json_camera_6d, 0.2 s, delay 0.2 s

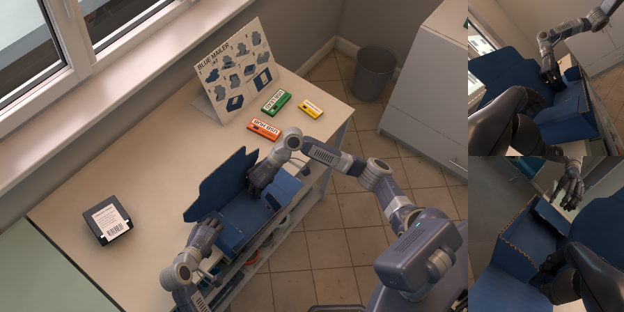R 81 126 1631, -18 58 79, -74 45 -50, 0, tips 14 38 123, 25 49 124, 6 52 124, -10 43 56, -22 42 51. L -61 262 1466, 17 19 97, -38 92 -11, 75, tips 15 -2 124, 21 -92 126, 4 -92 126, -12 -92 122, -27 -91 109. Base. Camera 1458, 1 -56 -83
{"right": {"position": [0.081, 0.126, 1.631], "rotation": [0.646, 0.678, -0.352, -0.743, 0.451, -0.495], "gripper": 0.000, "thumb": [0.014, 0.038, 0.123], "index": [0.025, 0.049, 0.124], "middle": [0.006, 0.052, 0.124], "ring": [-0.010, 0.043, 0.056], "little": [-0.022, 0.042, 0.051]}, "left": {"position": [-0.061, 0.262, 1.466], "rotation": [0.907, 0.352, -0.233, -0.384, 0.917, -0.110], "gripper": 0.075, "thumb": [0.015, -0.002, 0.124], "index": [0.021, -0.092, 0.126], "middle": [0.004, -0.092, 0.126], "ring": [-0.012, -0.092, 0.122], "little": [-0.027, -0.091, 0.109]}, "base": [0.000, 0.000, 0.000]}

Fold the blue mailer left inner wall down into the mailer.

{"right": {"position": [0.081, 0.130, 1.634], "rotation": [0.650, 0.671, -0.356, -0.741, 0.455, -0.494], "gripper": 0.000, "thumb": [0.017, 0.052, 0.118], "index": [0.020, 0.038, 0.117], "middle": [0.006, 0.048, 0.122], "ring": [-0.010, 0.043, 0.056], "little": [-0.021, 0.042, 0.051]}, "left": {"position": [-0.052, 0.264, 1.453], "rotation": [0.988, 0.131, -0.081, -0.142, 0.979, -0.145], "gripper": 0.083, "thumb": [0.015, 0.001, 0.124], "index": [0.021, -0.097, 0.126], "middle": [0.004, -0.096, 0.126], "ring": [-0.012, -0.097, 0.122], "little": [-0.027, -0.097, 0.106]}, "base": [0.000, 0.000, 0.000]}
